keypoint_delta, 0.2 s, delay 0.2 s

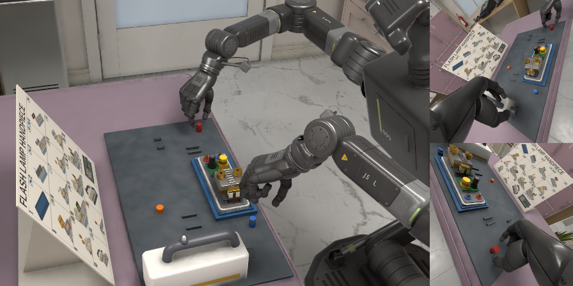R -17 901 1318, 0 100 0, -66 0 -76, 21, tips 15 22 125, 15 71 126, 7 43 74, -10 41 66, -21 39 60. L 128 770 850, 0 100 -1, 93 -1 -36, 25, tips 15 -27 124, 24 -67 125, 6 -67 125, -10 -40 66, -22 -39 59. Camera 950, 2 60 80, 100 -3 0

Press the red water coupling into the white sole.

R500517500493500492508500509t500507500i500489500m500500499r500500500l500500500 L500500500496500502504500498t500500500i500500500m500500500r500500500l501500500
